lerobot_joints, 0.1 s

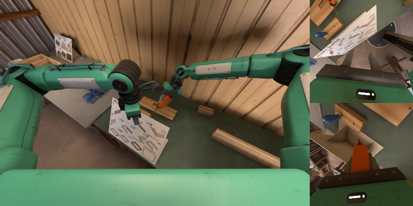R joints 101 31 -117 97 -52 54 40, 547 -55 1082, -25 44 -86, 7 -88 -47, 42. L joints 88 31 -79 133 96 -99 24, 375 81 1188, 0 1 -100, -98 -22 0, 48. Torso joints 785. Base. Head 0 50. Camera 134 -1 1572, 64 0 -77, 0 -100 0
{"right_j1.pos": 100.6, "right_j2.pos": 31.3, "right_j3.pos": -116.8, "right_j4.pos": 97.4, "right_j5.pos": -52.3, "right_j6.pos": 54.3, "right_j7.pos": 39.8, "right_grip.pos": 38, "left_j1.pos": 88.5, "left_j2.pos": 31.4, "left_j3.pos": -78.6, "left_j4.pos": 132.5, "left_j5.pos": 96.0, "left_j6.pos": -99.1, "left_j7.pos": 23.9, "left_grip.pos": 44, "t1.pos": 785.3, "forward.pos": 0.0, "left.pos": 0.0, "turn_left.pos": 0.0, "pan.pos": -0.1, "tilt.pos": 50.0}

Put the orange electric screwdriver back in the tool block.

{"right_j1.pos": 103.1, "right_j2.pos": 24.2, "right_j3.pos": -118.6, "right_j4.pos": 93.5, "right_j5.pos": -50.9, "right_j6.pos": 55.3, "right_j7.pos": 51.2, "right_grip.pos": 29, "left_j1.pos": 88.4, "left_j2.pos": 31.4, "left_j3.pos": -78.6, "left_j4.pos": 132.6, "left_j5.pos": 95.9, "left_j6.pos": -99.1, "left_j7.pos": 24.0, "left_grip.pos": 44, "t1.pos": 785.3, "forward.pos": 0.0, "left.pos": 0.0, "turn_left.pos": 0.0, "pan.pos": -0.1, "tilt.pos": 50.0}
